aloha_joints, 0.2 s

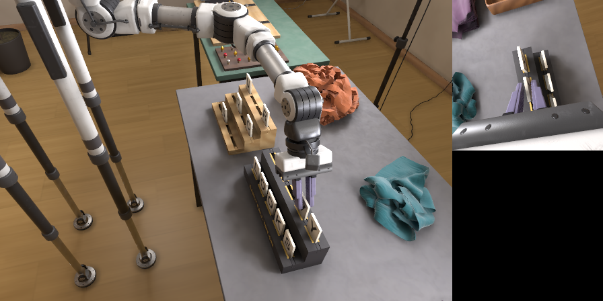R joints 20 88 92 73 90 61 3, 570 -616 127, -4 -44 -90, -99 11 -1, 16. Torso joints 636. Base. Camera 270 -933 710, 24 65 -72, 94 -34 0
[0.354, 1.544, 1.613, 1.272, 1.563, 1.069, 0.060, 0.15, 0.636, 0.000, 0.000, 0.000]

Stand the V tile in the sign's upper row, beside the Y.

[0.356, 1.545, 1.613, 1.270, 1.563, 1.071, 0.060, 0.18, 0.636, 0.000, 0.000, 0.000]
